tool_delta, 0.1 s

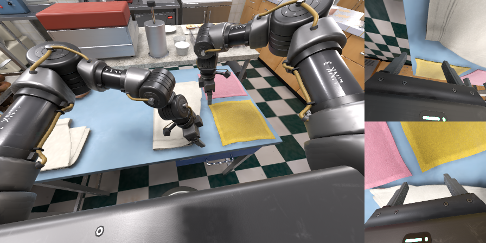R 141 457 501, 17 99 1, 3 0 -100, 90. L 76 458 263, 50 87 5, -10 0 100, 90. Base. Head -9 54. Camera 1376, 0 81 59, 100 0 0

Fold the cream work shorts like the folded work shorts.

R499497503500500500500 L501503502500500500500 B465500500 E501500
